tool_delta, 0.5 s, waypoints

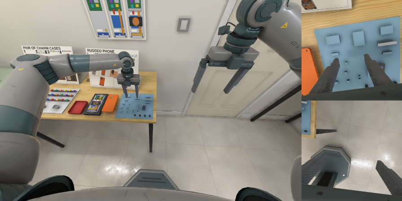R 255 291 320, 0 100 0, 100 0 -5, 128. L -133 509 495, -1 100 0, 100 1 -5, 64. Base. Camera 1379, 0 75 66, 100 0 0

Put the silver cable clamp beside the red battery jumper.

R500501500 L518607528499500500500 B500500500
